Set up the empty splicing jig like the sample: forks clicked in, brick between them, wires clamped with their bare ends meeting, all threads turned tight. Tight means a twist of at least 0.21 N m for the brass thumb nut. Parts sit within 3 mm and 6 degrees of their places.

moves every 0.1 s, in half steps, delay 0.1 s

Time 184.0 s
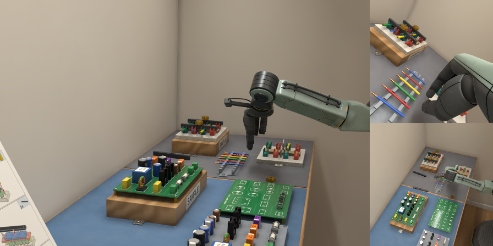C513 R553601626500598520515481597000t520542649i522570650m508552590r486548580e637567580

R486514472498520501500
R486528475500522500500
R490530482499518498500
R496526493499510498500
R500516500500504500500
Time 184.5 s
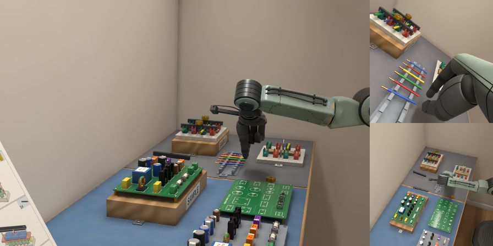C513 R550607621504598519531481593000t520542649i522570650m508552590r486548580e628561578

hold
hold
hold
R494518505
R489536509
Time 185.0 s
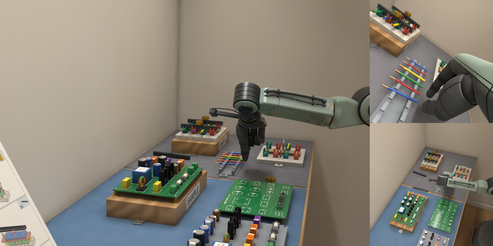C513 R549609621504598519531481593000t520542649i522570650m508552590r486548580e628561578

R488540510
R487534509
R491520505
hold
hold
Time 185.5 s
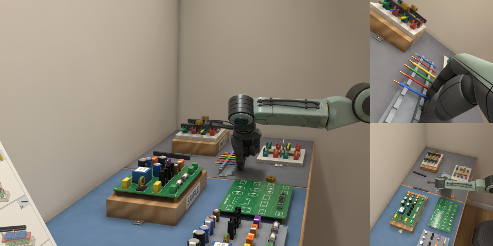C513 R547617623504598519531481593000t519542649i522570650m508552590r486548580e625559579

hold
hold
Rt500505500i500498501
Rt500506500i500496501
Rt500506500i500495500
Rt500505499i501493499
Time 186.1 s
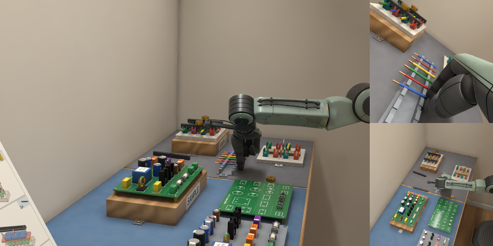C513 R547616623504598519531481593000t519546649i521569651m508552590r486548580e625559579

Rt500505498i501493498m500500499r500500499
Rt501510496i502489496m500500496r500500496
Rt502515494i503485494
Rm500500496r500500496
Rm500500496r500500497
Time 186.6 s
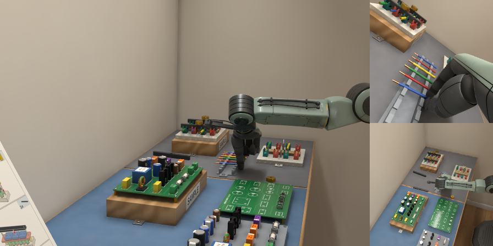C513 R547616623504598519531481593000t520548648i522566650m508552586r486548576e625559579

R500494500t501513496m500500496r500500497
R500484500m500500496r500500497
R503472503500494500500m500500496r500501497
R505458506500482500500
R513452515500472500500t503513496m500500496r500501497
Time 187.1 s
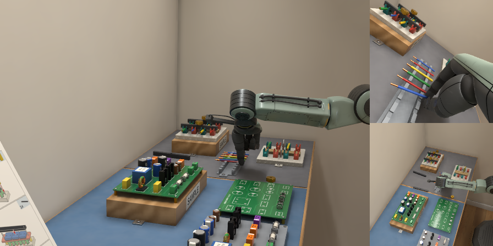C513 R547610624503598519525481595000t519548648i523566650m508553580r486549572e628561579

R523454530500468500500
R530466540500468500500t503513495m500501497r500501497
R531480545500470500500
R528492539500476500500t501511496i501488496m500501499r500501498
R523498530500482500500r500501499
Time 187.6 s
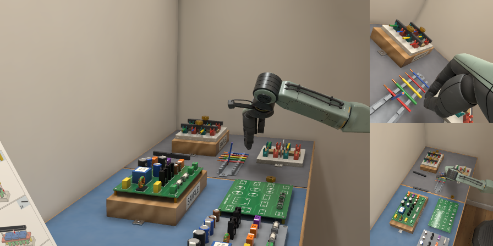C513 R554602633498598518499482598000t519550648i523563649m508554576r486550568e641570582

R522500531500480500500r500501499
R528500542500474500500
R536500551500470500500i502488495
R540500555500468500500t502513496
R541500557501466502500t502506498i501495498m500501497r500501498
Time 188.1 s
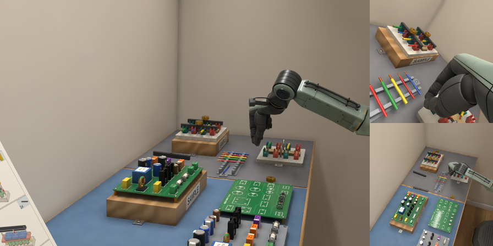C513 R563602646493598516473483595000t519549648i522563650m508554576r486551567e658576586

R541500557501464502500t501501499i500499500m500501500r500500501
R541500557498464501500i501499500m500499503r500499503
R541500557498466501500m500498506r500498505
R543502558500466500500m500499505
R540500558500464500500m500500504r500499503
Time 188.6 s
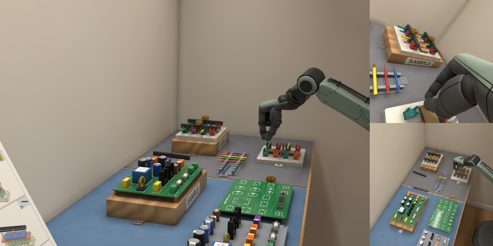C513 R573602660488599513445483582000t519548648i523564650m508553579r486550570e669579588

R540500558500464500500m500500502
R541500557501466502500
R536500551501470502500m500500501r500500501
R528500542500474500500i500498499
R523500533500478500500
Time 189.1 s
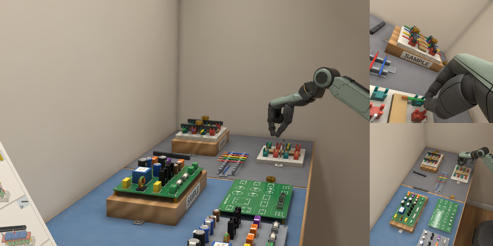C513 R583602675484598508422482560000t519548648i523564650m508553582r486550573e673579594

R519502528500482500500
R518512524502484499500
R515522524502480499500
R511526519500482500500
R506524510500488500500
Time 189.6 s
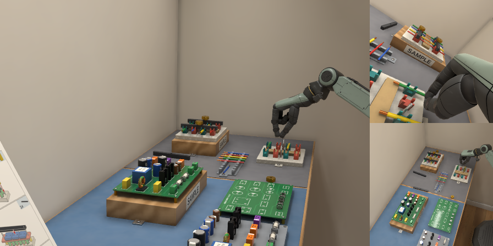C513 R588605682483598506412482544000t519548648i523564650m508553582r486550573e673577600

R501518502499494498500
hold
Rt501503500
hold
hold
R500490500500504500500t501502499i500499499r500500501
